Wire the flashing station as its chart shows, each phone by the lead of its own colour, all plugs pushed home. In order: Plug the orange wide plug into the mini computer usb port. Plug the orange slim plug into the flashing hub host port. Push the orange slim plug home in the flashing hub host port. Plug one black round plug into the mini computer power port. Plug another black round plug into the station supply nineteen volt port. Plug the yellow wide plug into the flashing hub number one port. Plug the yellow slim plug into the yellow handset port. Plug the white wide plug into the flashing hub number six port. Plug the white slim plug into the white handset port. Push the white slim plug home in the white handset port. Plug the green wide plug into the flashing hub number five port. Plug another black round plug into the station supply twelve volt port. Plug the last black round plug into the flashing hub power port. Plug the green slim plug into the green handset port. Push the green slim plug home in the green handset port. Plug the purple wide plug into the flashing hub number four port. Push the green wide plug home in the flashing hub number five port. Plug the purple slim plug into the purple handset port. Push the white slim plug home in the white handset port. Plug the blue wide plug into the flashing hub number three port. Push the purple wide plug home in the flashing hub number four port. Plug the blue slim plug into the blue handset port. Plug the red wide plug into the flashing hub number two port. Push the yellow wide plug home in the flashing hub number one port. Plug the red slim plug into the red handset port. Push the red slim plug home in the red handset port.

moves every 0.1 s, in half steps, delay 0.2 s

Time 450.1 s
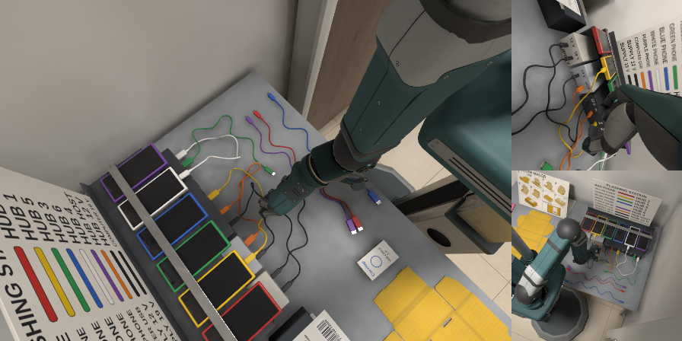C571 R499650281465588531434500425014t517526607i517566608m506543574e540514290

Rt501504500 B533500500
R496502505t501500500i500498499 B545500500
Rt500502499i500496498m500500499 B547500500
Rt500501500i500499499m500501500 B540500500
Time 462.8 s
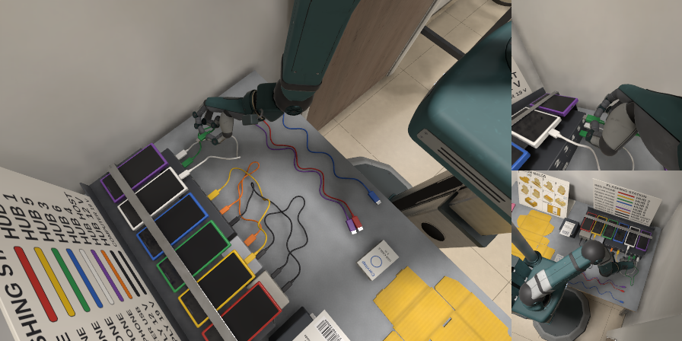C571 R461641313445567450432499573001t518535607i519558608m507545562e531523316

B429500500
B430500500
R500500500 B433500500
B438500500
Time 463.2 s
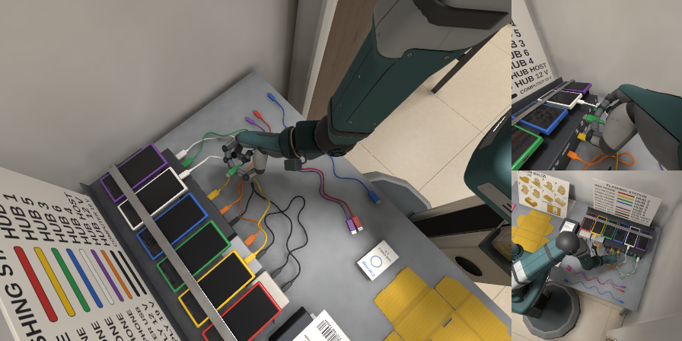C571 R481641289445567450432499573001t518535607i519558608m507545562e549523295

B445500500
B454500500
B465500500
B475500500
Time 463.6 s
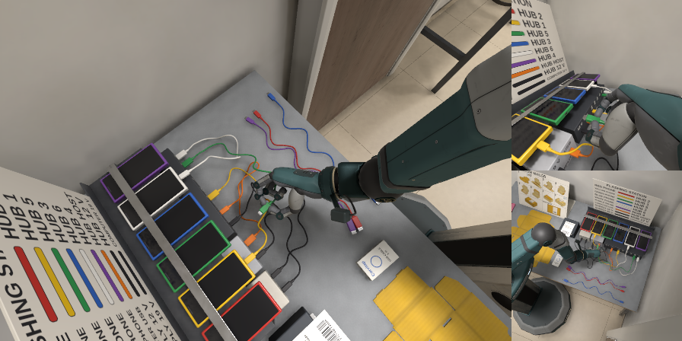C571 R498641269445567450432499573001t518535607i519558608m507545562e565523275

B487500500
hold
hold
hold
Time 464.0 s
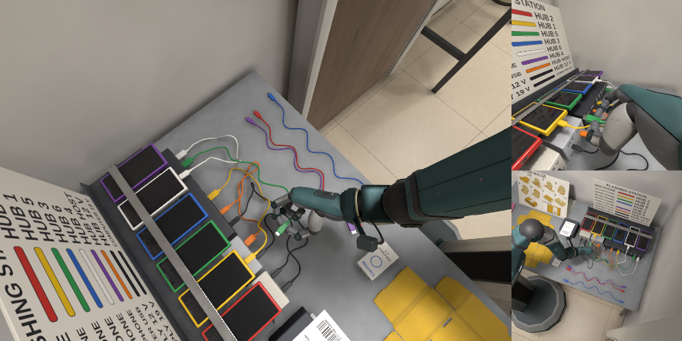C571 R505641260445567450432499573001t518535607i519558608m507545562e572523267

hold
hold
hold
hold
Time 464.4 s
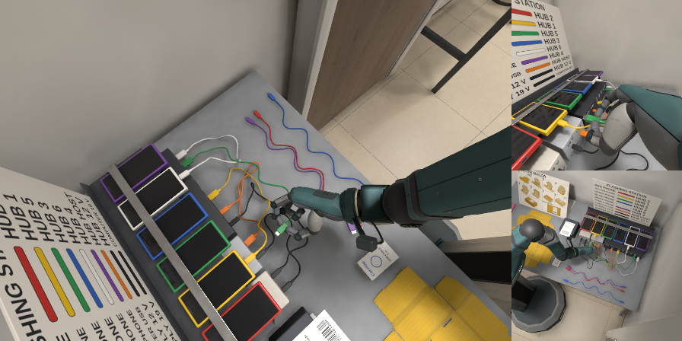C571 R505641260445567450432499573001t518535607i519558608m507545562e572523267

R464500529500506500500
R428500556500510500500
R407498572500512500500t500510494i501490495m500500501
R406498574500512500500t500512493i501489494
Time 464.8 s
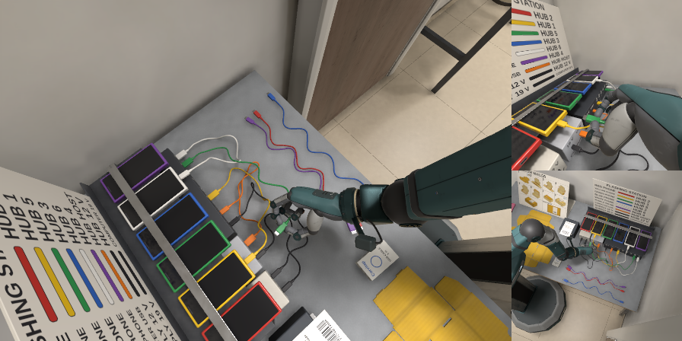C571 R502641262444567451433499574001t518535607i519558608m507545562e572523268

R409498575500512500500t501514491i502487492
R416498571500510500500t502516490i503485490
R445498549t503518489i504483489
R479498523t503519488i504482488
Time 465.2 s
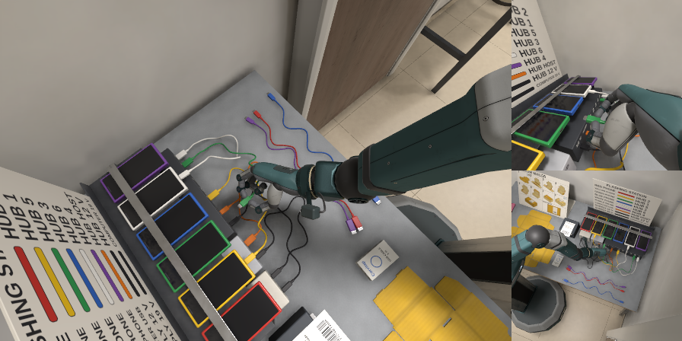C571 R486641274441567454438499579001t517535606i518558609m507545562e570529274

hold
R502498504501500502500t502516490i503485490
R502500504t501512493i502489493m500500499
Rt501509495i502491495
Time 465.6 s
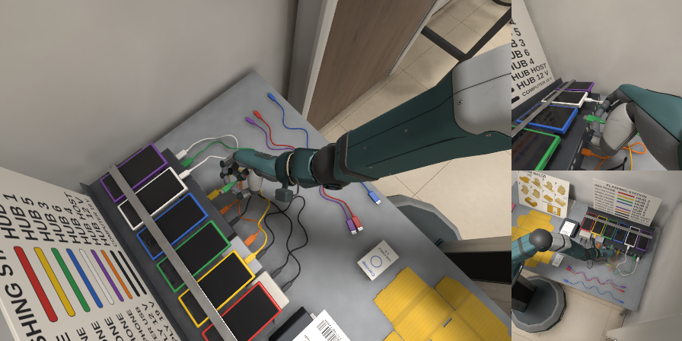C571 R476641282440567457441499581001t517536606i518558609m507545563e569532276

Ri501491495
B498500500
B489500500
B473500500
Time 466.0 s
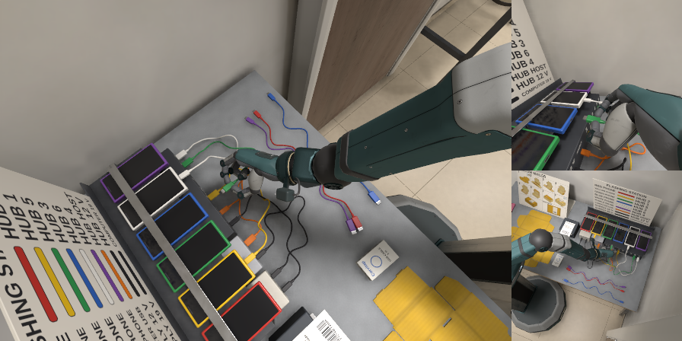C571 R476641282439567457441499581001t517535606i519558609m507545562e569532276

B457500500
B447500501
B443500501
B445500501
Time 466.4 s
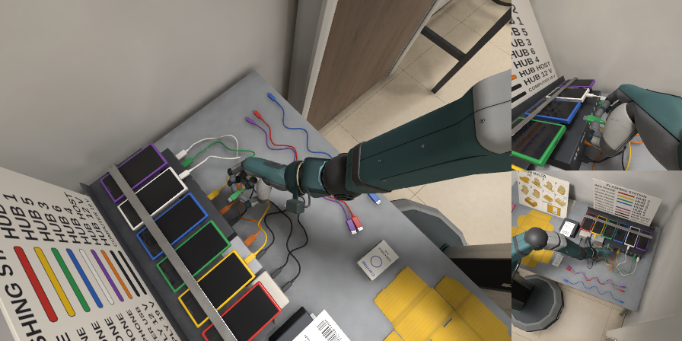C571 R482642275439567457441499581001t517535606i518558609m507545562e575532269

B453500500
B467500500
B484500500
hold
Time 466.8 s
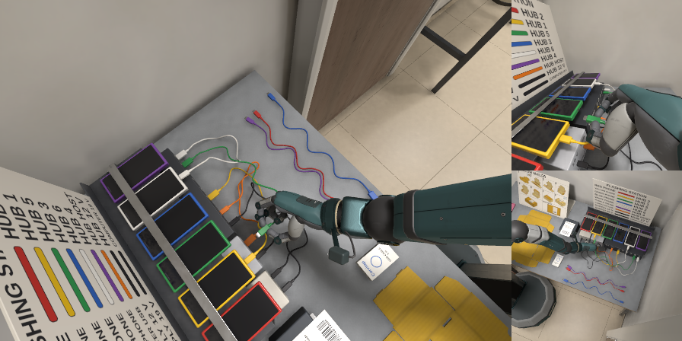C571 R497641258439567457441498581001t517535606i518558609m507545562e589532252

hold
hold
hold
hold
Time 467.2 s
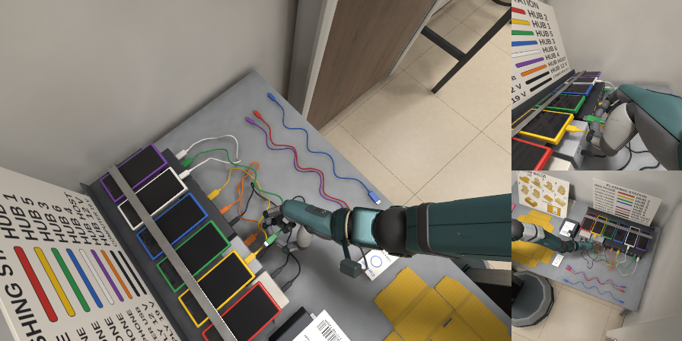C571 R499641255439567457441499581001t517535606i518558609m507545562e592532249

hold
R463502527500502500500
R427506549501506497500
R412524560t501510494i502490494m500500501
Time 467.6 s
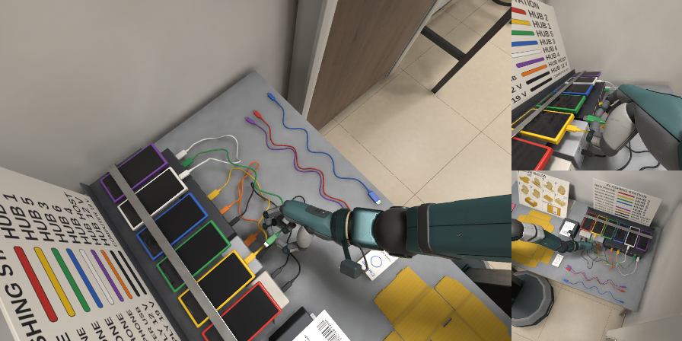C571 R499641255439567457441499581001t517535606i518558609m507545562e592532249

R422542550501504497500t501512493i503488493
R446542530t501514492i503487492
R466530509t501516491i502485491
R479520495500498500500t502517490i499484490
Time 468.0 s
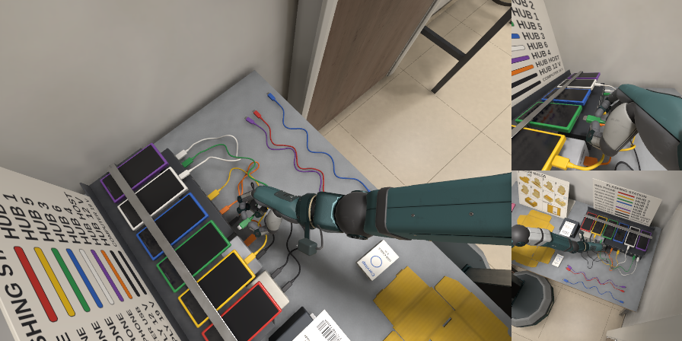C571 R485645264439568459443499582001t517535606i518558609m507545562e589545253

R483518489
Rt503512493i501488492m500500499
R496504497t502509495i500491494
R500498500501500502500
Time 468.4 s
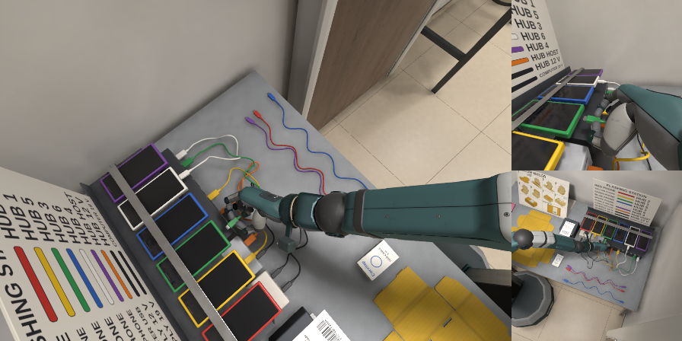C571 R478651265440568459443500582001t516536606i520558609m507545563e588554252

Ri500491495
Rm500500501
hold
hold
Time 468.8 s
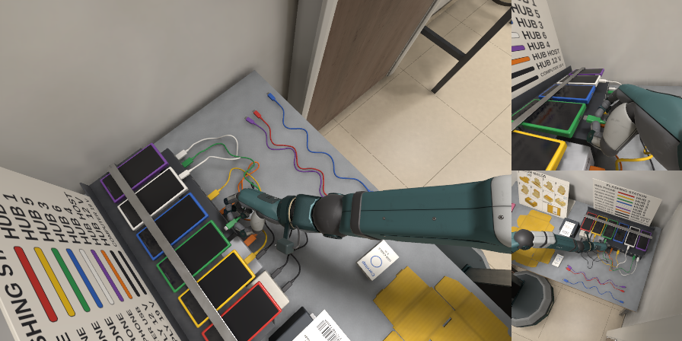C571 R477652264440568458443499582001t516536606i518558609m507545562e588555252

R500508500489506492500
R497514499481512486500
R497512499484510488500
R498504501493504495500
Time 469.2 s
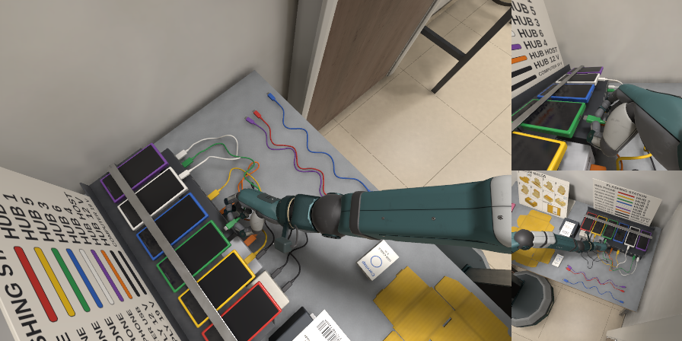C571 R477652264440568457444502583001t516536606i518558609m507545563e588556252

hold
hold
hold
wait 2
R496498497499500498500
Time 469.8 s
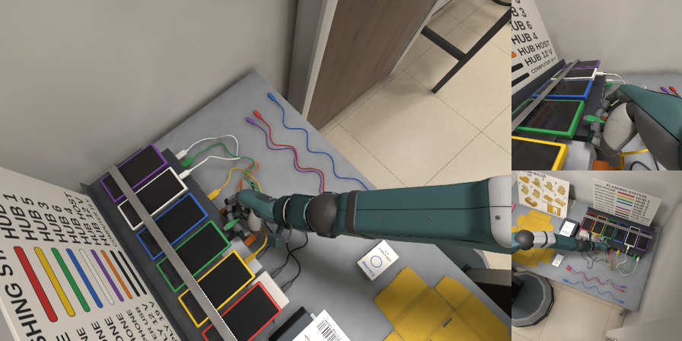C571 R477654264442568455448511585001t516536606i518558609m507545563e587557252

R492498493501498497500
R492498493501498497500
R494500494
R495500496
R497500495
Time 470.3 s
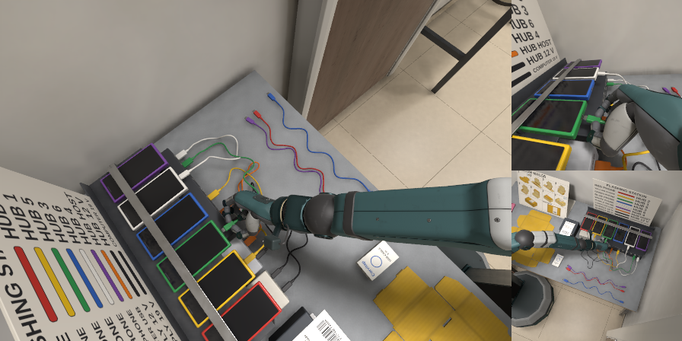C571 R475653263443569455447512584001t516536606i518558609m507545563e587558251

Rt502511494i502489493
Rt503512493i503487492
R496498497500500500500t502510495i502489494
Rt503512494i503487492
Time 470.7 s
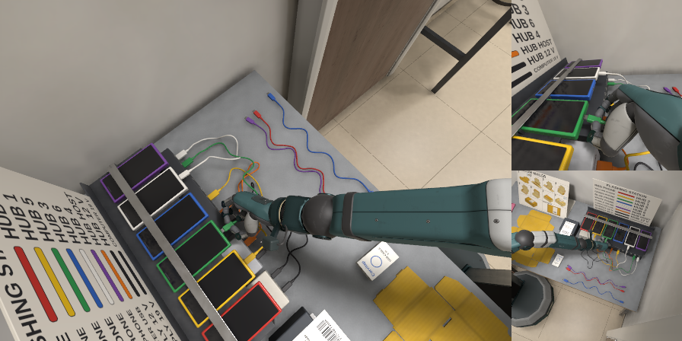C571 R475654262443569454447512584001t516536606i518558609m507545563e587558251

Rt503514493i503485491
Rt504516491i504484489
Rt504518490i504482488
Rt504518489
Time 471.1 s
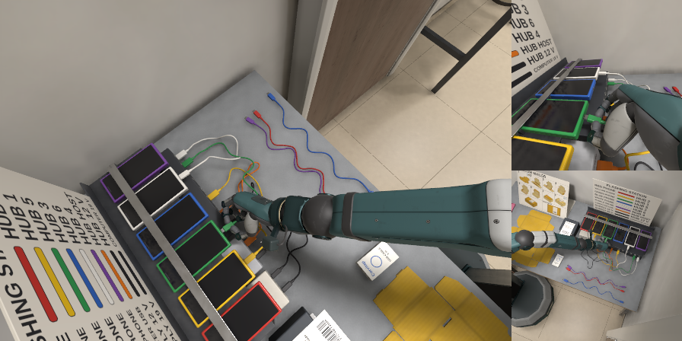C571 R475654262443568454447513584001t516536606i518558608m507545563e587558251

hold
hold
R500498500
R502498504
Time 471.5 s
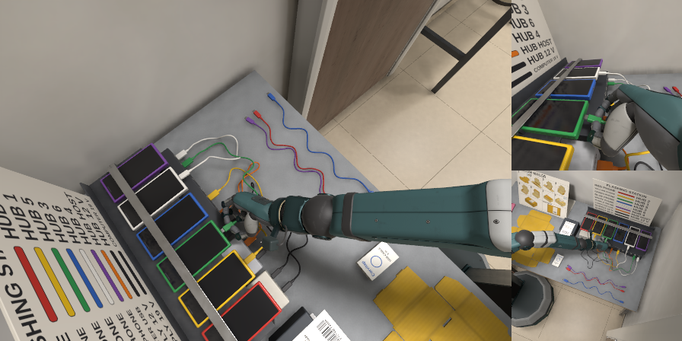C571 R475654262443568454447513584001t516536606i518558608m507545563e587558251

R505498504
R505500504
R505500504t503515492i503485490
R503498501500500500500t502510495i502488493m500500499
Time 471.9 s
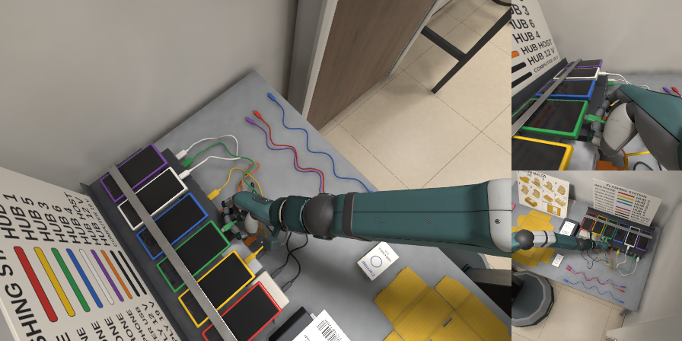C571 R475653262443569454447512584001t516536605i518558609m507545563e587558251

Rt502508497i502491495
hold
hold
hold
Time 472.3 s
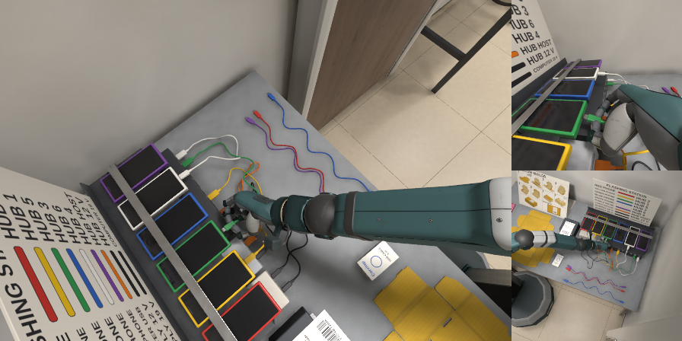C571 R476653263443569455447512584001t516536606i518558609m507545562e587557251

R499498498
hold
R498498496
R497500495
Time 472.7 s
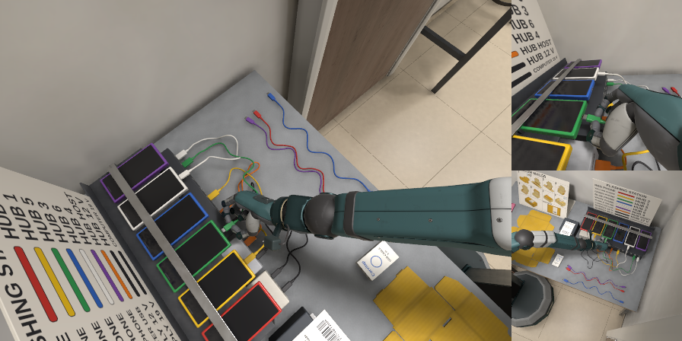C571 R476653263443569454447512584001t517536606i520558609m507545562e587557251

R497500495
R495500496
Rt502510495i501489493m500500501
Rt503512494i502487492
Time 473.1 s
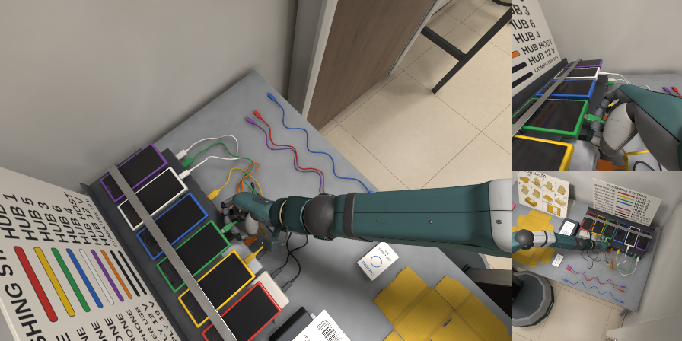C571 R475653262443569454447512584001t516536606i520558609m507545562e587557251

Rt503514492i502485490
Rt504516491i503484489
Rt504517490i504482488
Rt504518489i504481487
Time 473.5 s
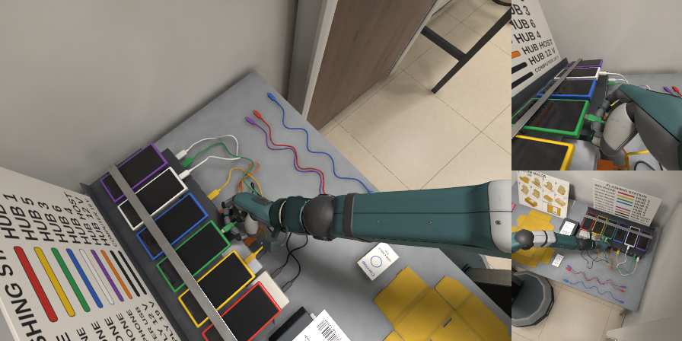C571 R475653262443568454447512584001t516536606i518558608m507545563e587558251

Rt504518490
hold
hold
hold
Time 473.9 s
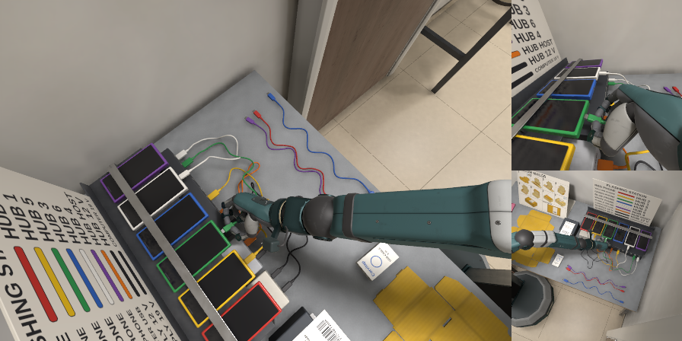C571 R475653262443568454447512584000t516536606i518558608m507545563e587558251

R496498497
hold
hold
R496494497
R496490497
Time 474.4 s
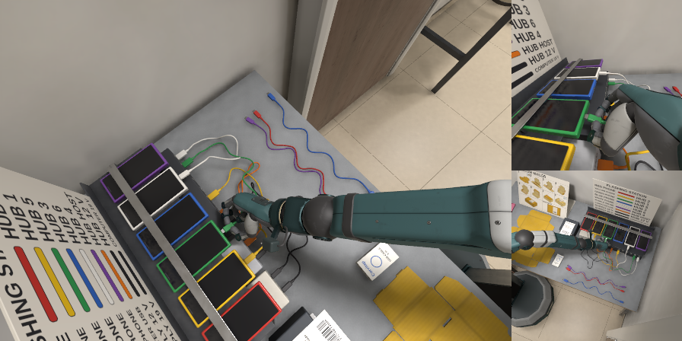C571 R475653262443568454447513584000t516536606i518558608m507545563e587558251

R496488497
R494490497
hold
hold
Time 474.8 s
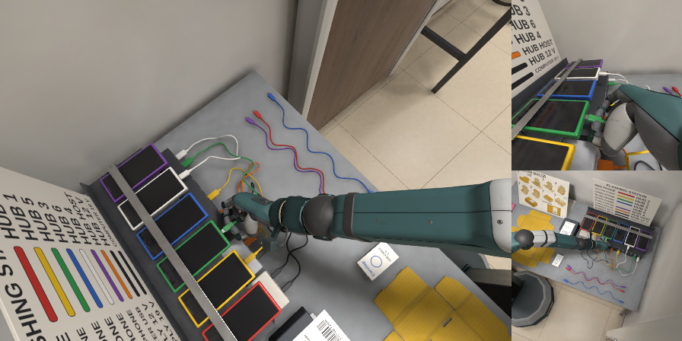C571 R475653262444569454447513584000t515537606i518558608m507545563e587557251

hold
hold
R500500500502500499500t505516491i504483488
Rt504513493i503486491
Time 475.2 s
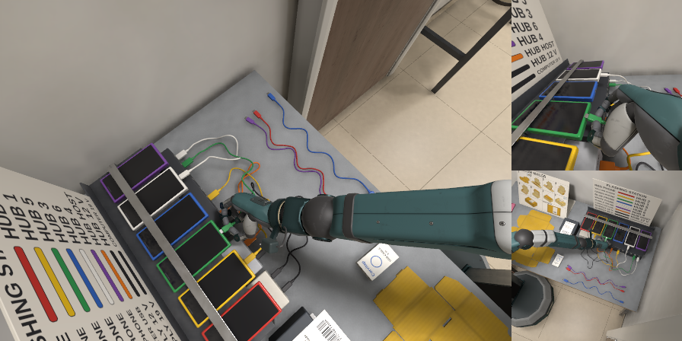C571 R474652261443568454447512584000t516537606i518558608m507545563e587557251

Ri503487492
R500500500500500500500t502508496i502491495m500500499
hold
hold
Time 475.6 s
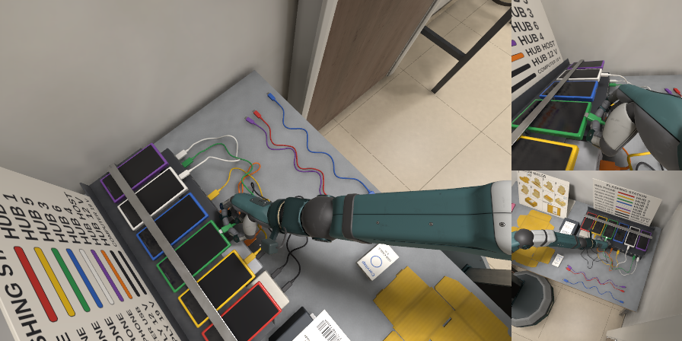C571 R474652261444569454447512584000t517536606i518557608m507545563e587557251

hold
hold
hold
R502500504
R506502506
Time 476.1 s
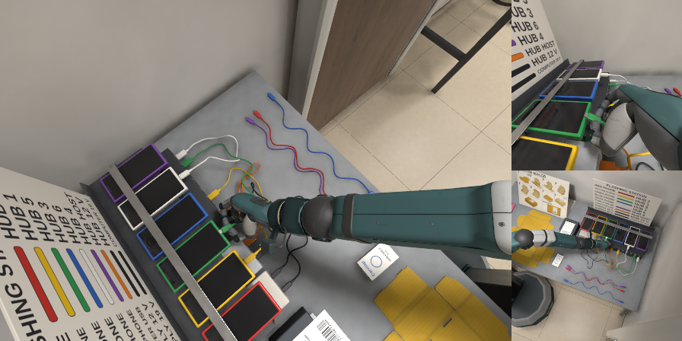C571 R474652261444569454447512584001t517536606i519557608m507545562e587557251

R509502509500502500500
R509504509
R508504507
R507506505
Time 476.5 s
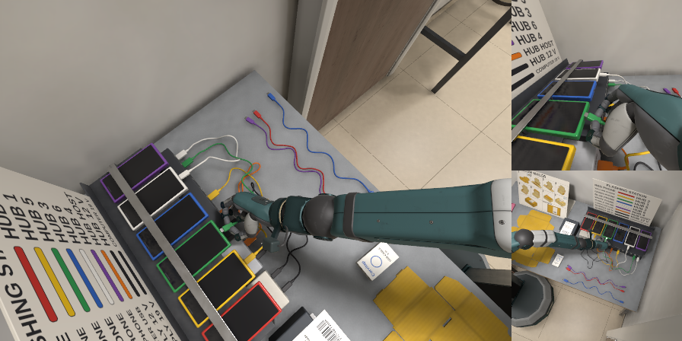C571 R475652262443569454447512584001t517536606i519557608m507545562e587556251

R505502504
hold
hold
hold
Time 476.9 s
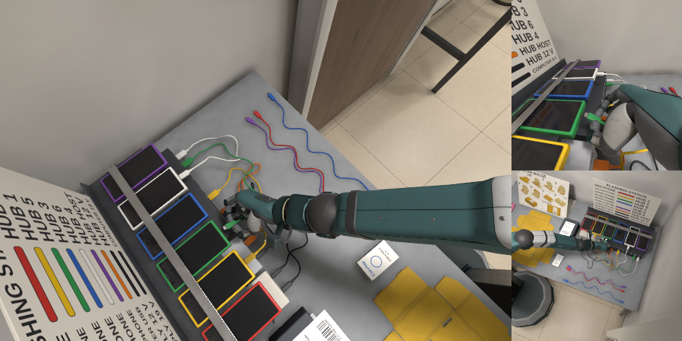C571 R477653263443569455447512584001t517536606i519557608m507545562e587556252

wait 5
R500502500505496493500
R498506501507490484500
R496508502510488481500
R496506502511488483500
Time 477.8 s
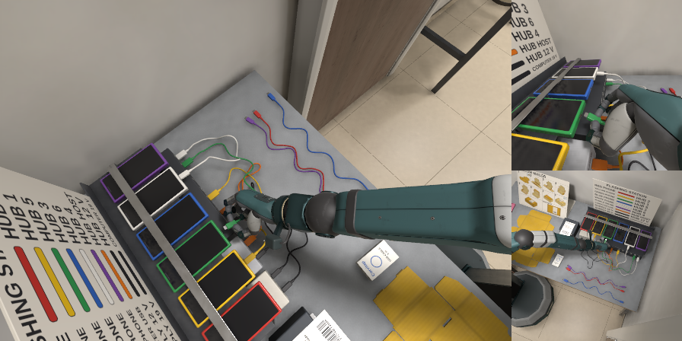C571 R477653263445570455447512584001t517536606i519557608m507545562e587556252

R498502501508492489500
hold
hold
hold
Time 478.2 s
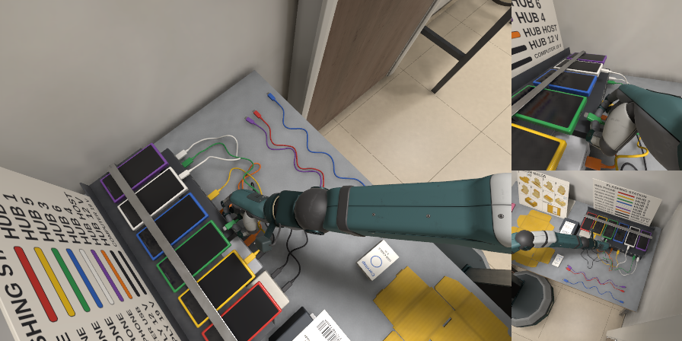C571 R477655263457579456442513580001t517536606i519557608m507545562e587558252

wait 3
R498498496501498493500
R493498492499496487500
R493498492
R494498494500498496500
R497498495
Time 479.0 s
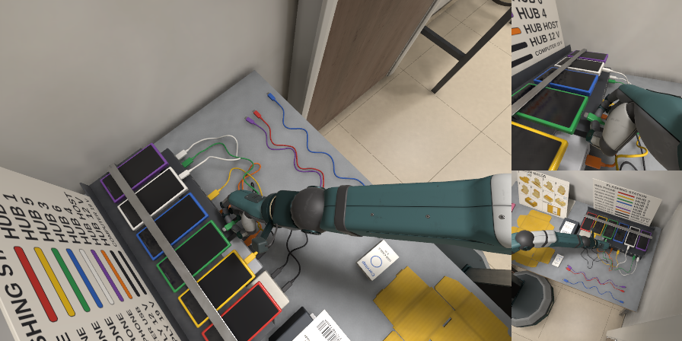C571 R476655263461581455442516580001t517536606i519557608m507545562e587560251

R497498495t501509496m500500501
R495498496t502511495i502489494
Rt502513493i502487492
Rt503515492i502486491
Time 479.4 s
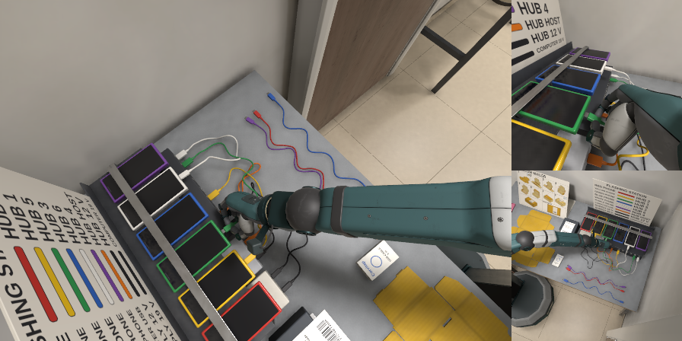C571 R476655262463581455441517579000t517536606i519557608m507545562e587561251

Rt504516491i501484489
Rt504518490i502483489
hold
hold
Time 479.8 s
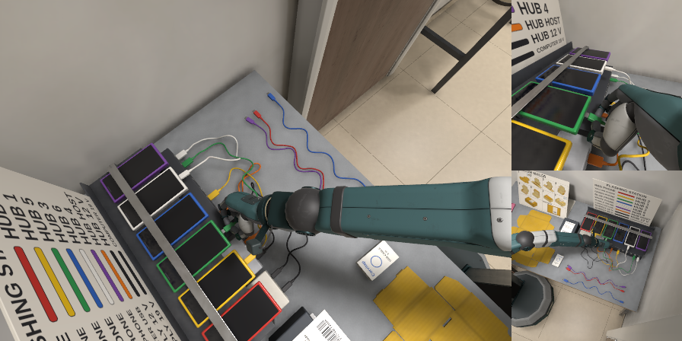C571 R476655262463581455441517579000t516536606i519557607m507545563e587561251

R501498502
R505498504
R505498504
R505500504t504516490i503484490
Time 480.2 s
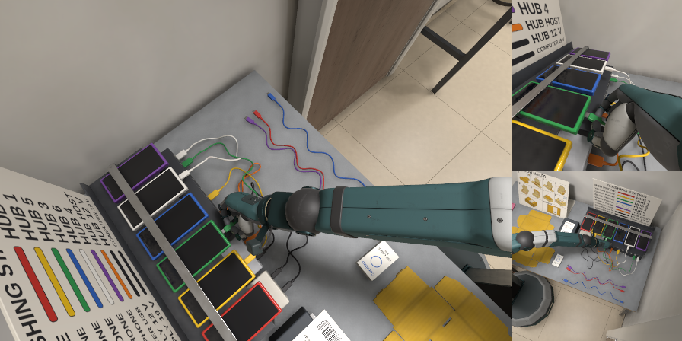C571 R476655262463581455441517579000t516536606i519557607m507545563e587561251

R503498505t504513493i502488493m500500499
Rt503508496i501492496
hold
R500498500
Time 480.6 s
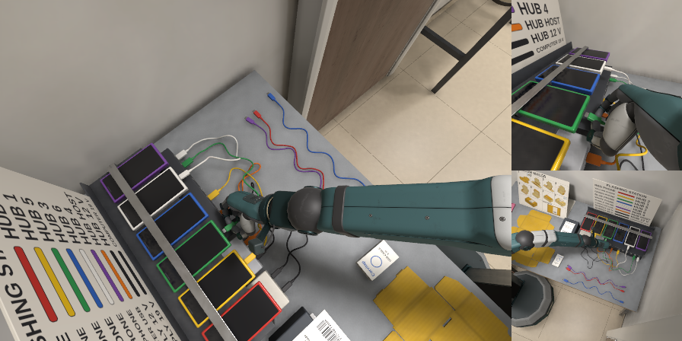C571 R476655262463581455441517579000t517536606i519557607m507545563e587559251

R499498498
R498498496
R498500496
R498500496
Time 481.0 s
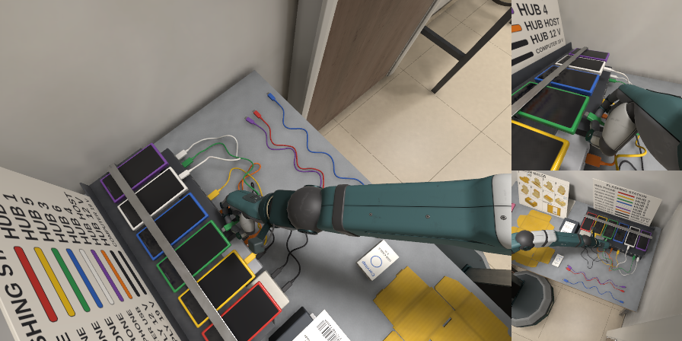C571 R476654263463581455441517579001t518536606i518558608m507545562e587559251

R495500496
R495500496
Rt501510496i502491495m500500501
Rt501512495i502489494
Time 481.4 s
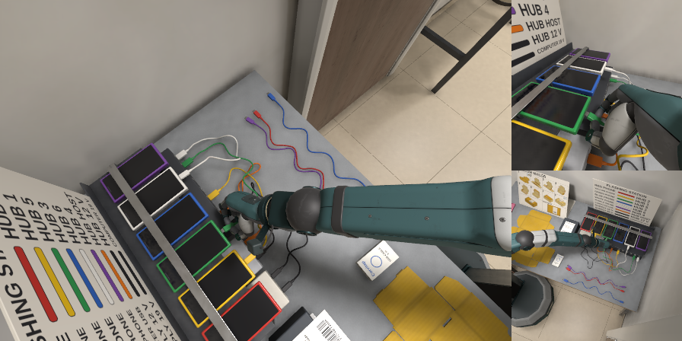C571 R476654262463581455441517579001t518536606i518558608m507545562e587560251

Rt502513493i503487492
Rt502515492i503486492
Rt503517490i504484490
Rt503518489i504483489
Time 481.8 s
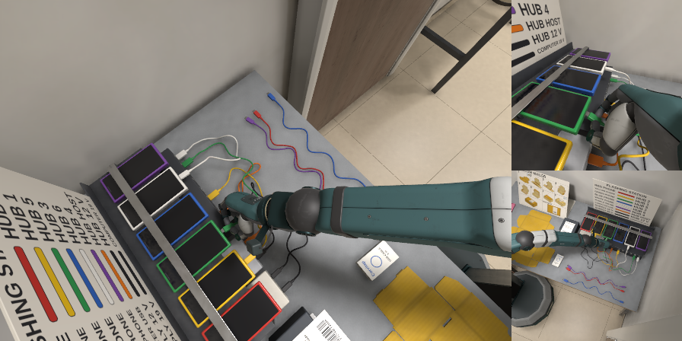C571 R476654262463581455441517579000t517536606i518557608m507545563e587560251

hold
hold
R501498502
R506498506
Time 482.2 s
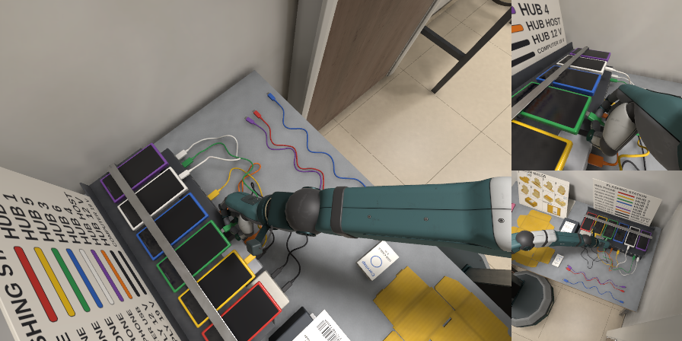C571 R476654262463581455441517579000t517536606i518557607m507545563e587560251

R509498509500502500500
R509500509t503515492i503486492
R506500506t502511495i502490495m500500499
Rt501508496i501492496
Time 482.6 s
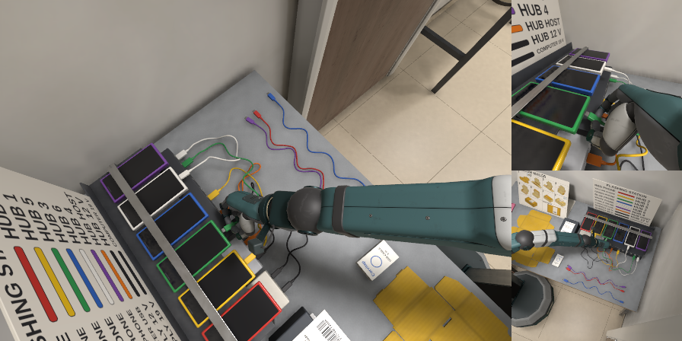C571 R476654262463581455442517579000t517536606i518557607m507545563e587559251

hold
hold
hold
hold
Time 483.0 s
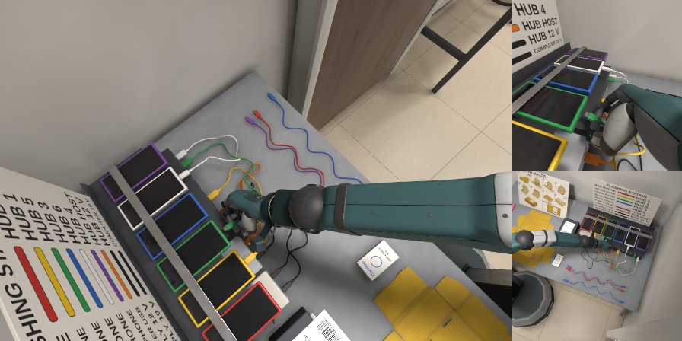C571 R477654263463581455442517580001t517536606i518558608m507545562e587558252

hold
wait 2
R496500497502496499500
R493500492504494500500
R493500492
